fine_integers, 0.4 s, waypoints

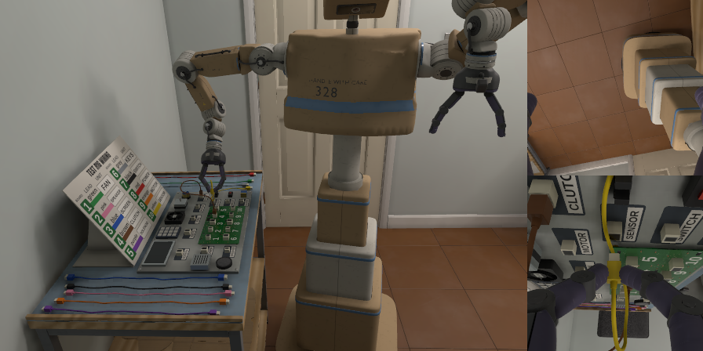R 149 -469 67, 63 14 -76, -21 98 0, 6, tips 0 -13 146, 0 10 146. L 360 303 416, 0 0 -100, 0 -100 0, 126, tips 0 75 146, 0 -74 147. Base. Camera 1364 98 772, -86 -26 -45, -27 96 -5
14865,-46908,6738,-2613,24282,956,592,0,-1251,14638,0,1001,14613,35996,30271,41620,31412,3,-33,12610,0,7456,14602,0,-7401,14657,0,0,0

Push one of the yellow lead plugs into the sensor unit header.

14830,-46999,6444,-2546,24255,973,0,0,254,13974,0,-1339,13351,35999,30285,41615,31406,4,-28,12610,0,7456,14602,0,-7401,14657,5,-2,4
